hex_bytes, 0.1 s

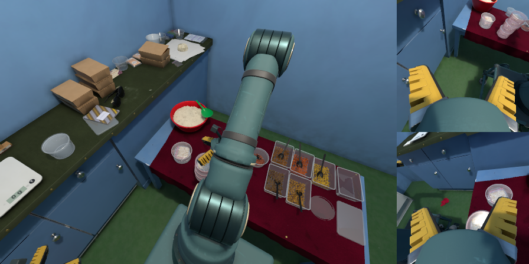R 12 633 405, -86 50 4, 16 19 97, 87. L -426 669 42, 22 59 78, 96 -2 -26, 87. Camera 916, 0 78 63, 100 0 0

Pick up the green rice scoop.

7FF8007FF8018007FF23B8008007FF800800800009
